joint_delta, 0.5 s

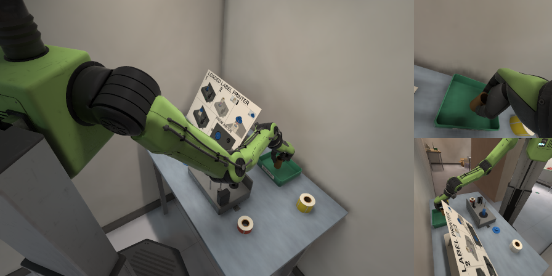R joints 20 31 59 -58 54, 523 -517 81, -1 0 -100, 50 -86 -1, 14, tips 15 27 124, 15 67 126, 7 44 63, -10 43 56. Torso joints 861. Base. Camera -237 -423 859, 70 22 -68, 31 -95 1

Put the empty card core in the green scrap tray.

R517485405604457486t499502500i500498500m500501500r500501500 B500500500
